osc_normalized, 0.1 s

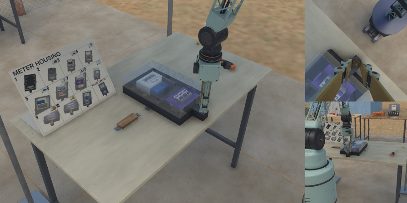R 648 -3 76, 0 0 -100, -60 80 0, 33. Camera 82 963 966, 52 -58 -62, -74 -67 0

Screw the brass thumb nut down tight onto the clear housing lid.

[0.000, 0.000, 0.000, 0.000, 0.000, 0.000, 0.99]
